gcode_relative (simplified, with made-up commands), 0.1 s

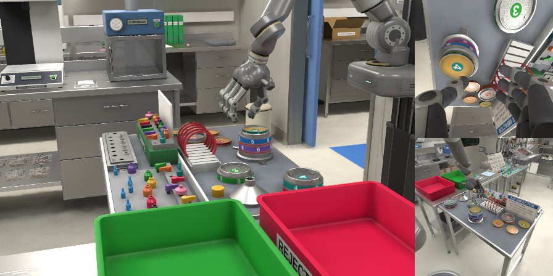R 598 83 166, 22 -22 -95, 94 32 15, 58, tips 0 -42 176, 30 38 178, 0 39 179, -30 38 178. Base. Camera 962 1497 539, -17 -94 -30, -98 18 -1

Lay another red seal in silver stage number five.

G91 G1 X12.2 Y5.0 Z-2.3 A-2.2 B-2.4 C-2.2 S36.2
M100 (thumb) 0.0 3.4 0.0
M100 (index) 0.0 -3.9 0.0
M100 (middle) 0.0 -5.1 0.0
M100 (ring) 0.0 -4.9 0.0
